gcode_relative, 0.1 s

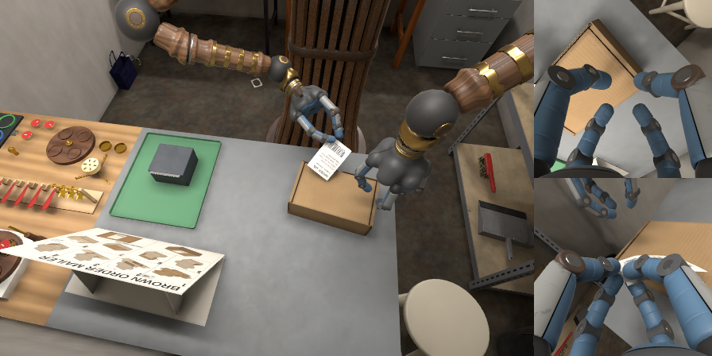R 496 31 166, 68 69 -23, 2 -33 -94, 14, tips 0 -18 177, 13 0 174, 2 16 179, -12 -1 178. L 662 160 183, 0 0 -100, 8 100 0, 44, tips 0 32 179, 33 0 179, 0 -32 179, -33 0 179. Base. Camera 1058 -45 862, -49 -12 -86, -18 98 -4

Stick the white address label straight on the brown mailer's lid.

T1 G91 G1 X12.2 Y-1.8 Z0.9 A1.7 B0.4 C2.1 S13.9
T2 G91 G1 X2.7 Y-5.4 Z-1.6 A-0.1 B0.1 C-0.5 S22.6
T2 M100 (thumb) 0.0 -2.7 0.0
T2 M100 (index) -2.3 0.0 0.0
T2 M100 (middle) 0.0 3.5 0.1
T2 M100 (ring) 2.6 0.0 0.0
